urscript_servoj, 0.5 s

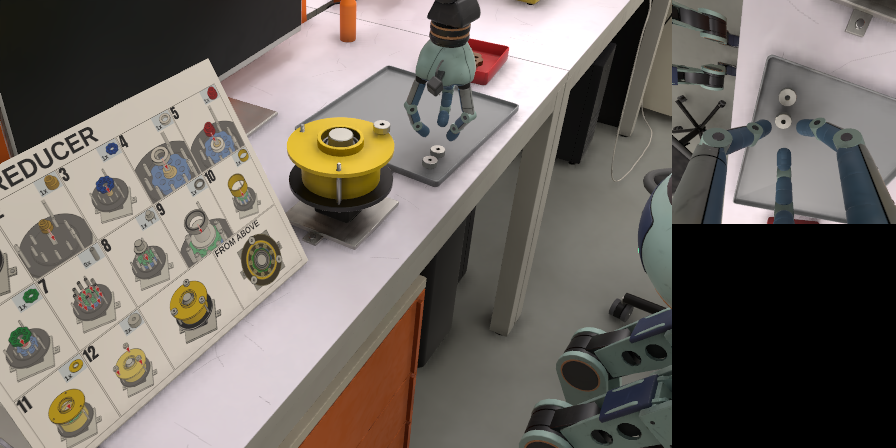R joints 5 30 118 3 23 8, 401 -39 61, 0 0 -100, 96 -27 0, 34, tips 0 -25 147, 22 12 147, -22 13 147. Torso joints 253. Base. Camera -3 917 657, 42 -67 -61, -85 -53 0
servoj([0.0926, 0.5186, 2.0671, 0.0469, 0.3984, 0.1366])
rq_move(194)
set_thumb([0.000, -0.025, 0.147])
set_index([0.022, 0.012, 0.147])
set_middle([-0.022, 0.013, 0.147])
set_torso([0.253])
set_base([0.000, 0.000, 0.0000])

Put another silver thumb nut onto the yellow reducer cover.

servoj([0.0922, 0.6032, 2.0554, 0.0548, 0.3250, 0.1295])
rq_move(195)
set_index([0.021, 0.013, 0.147])
